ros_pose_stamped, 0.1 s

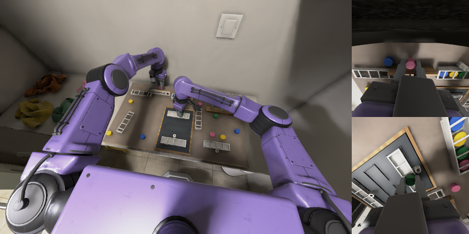R 488 37 58, 0 0 -100, 93 -36 0, 26. L 674 202 60, 0 0 -100, -20 -98 0, 26. Base. Head 9 59. Camera 118 10 628, 51 8 -86, 15 -99 0
right_pose: {position: {x: 0.4878, y: 0.0366, z: 0.0582}, orientation: {x: -0.826, y: -0.564, z: -0.001, w: 0.001}}
right_gripper: {position: 0.0260}
left_pose: {position: {x: 0.6739, y: 0.2022, z: 0.0602}, orientation: {x: 0.995, y: -0.100, z: 0.001, w: 0.000}}
left_gripper: {position: 0.0258}
base: {forward: 0.0000, left: 0.0000, turn_left: 0.000}
head: {pan: 0.151, tilt: 1.030}

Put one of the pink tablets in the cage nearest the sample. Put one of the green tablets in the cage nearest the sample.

right_pose: {position: {x: 0.4870, y: 0.0365, z: 0.0500}, orientation: {x: -0.826, y: -0.564, z: -0.001, w: 0.001}}
right_gripper: {position: 0.0410}
left_pose: {position: {x: 0.6737, y: 0.2021, z: 0.0605}, orientation: {x: 0.995, y: -0.099, z: 0.001, w: 0.000}}
left_gripper: {position: 0.0233}
head: {pan: 0.152, tilt: 1.029}
